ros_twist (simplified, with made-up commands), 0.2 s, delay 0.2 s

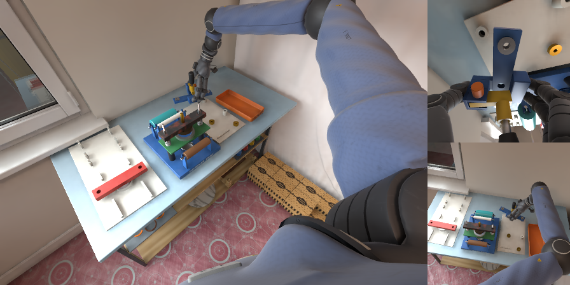R 946 -317 124, 1 44 -90, -100 5 1, 102, tips 0 -64 177, 15 60 178, -15 60 178. Base. Camera 129 -41 715, 59 -28 -76, -44 -90 0

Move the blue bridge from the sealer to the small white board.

twist: {linear: {x: -0.003, y: -0.011, z: -0.126}, angular: {x: -0.01, y: 0.00, z: -0.03}}
gripper: {position: 0.087}
thumb: {thumb_x: 0.000, thumb_y: 0.000, thumb_z: 0.000}
index: {index_x: 0.000, index_y: 0.000, index_z: 0.000}
middle: {middle_x: 0.000, middle_y: 0.000, middle_z: 0.000}
cmd_vel: {linear: {x: 0.000, y: 0.000}, angular: {z: 0.00}}
